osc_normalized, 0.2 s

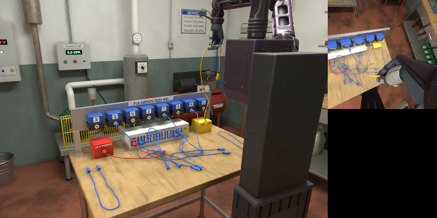R 402 -55 1372, -32 47 -82, 53 -63 -57, 0, tips 12 35 105, 18 41 105, 4 38 105, -11 38 102, -22 40 92. Base. Camera -614 638 1414, 88 -38 -28, -40 -92 0

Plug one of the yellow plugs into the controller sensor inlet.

[0.000, 0.000, 0.000, 0.000, 0.000, 0.000, 1.00, 0.000, 0.000, 0.000, 0.000, 0.000, 0.000, 0.000, 0.000, 0.000, 0.000, 0.000, 0.000, 0.000, 0.000, 0.000, -0.080, 0.001, -0.147]
